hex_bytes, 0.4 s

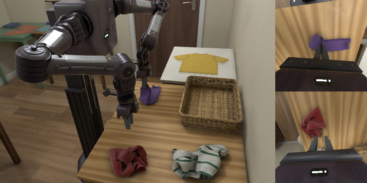R -83 629 720, 0 100 1, 30 -1 95, 24. L -9 723 1173, 0 100 -4, 46 4 88, 3. Base. Camera 820, -4 54 84, 100 8 0

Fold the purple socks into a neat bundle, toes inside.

8048077FD800800800C8471DA2F96086A812583FFF800800800
